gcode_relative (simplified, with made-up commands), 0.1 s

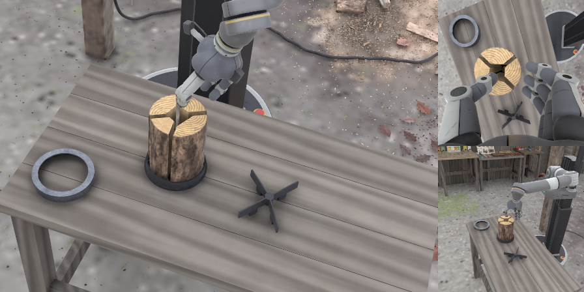R 509 339 240, 5 -34 -94, -99 7 -8, 54, tips 0 -40 176, 30 37 178, 0 38 178, -30 37 178. Camera 1458 968 1369, -57 -33 -75, -58 81 8

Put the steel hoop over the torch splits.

G91 G1 X7.7 Y-6.2 Z14.8 A0.3 B-0.2 C-0.2 S54.6
